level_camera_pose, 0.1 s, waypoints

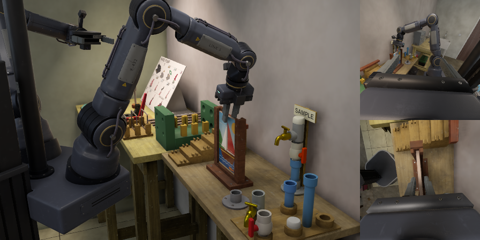R 152 375 1192, -12 94 32, 94 0 34, 22. L -310 136 1418, 63 7 -78, -77 -10 -63, 110. Base. Camera 592, -1 30 95, 100 3 0
R538594548488594532594500534022 L422534605563507422423490437110 B500500500

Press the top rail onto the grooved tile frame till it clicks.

R538586550488594532594500534022
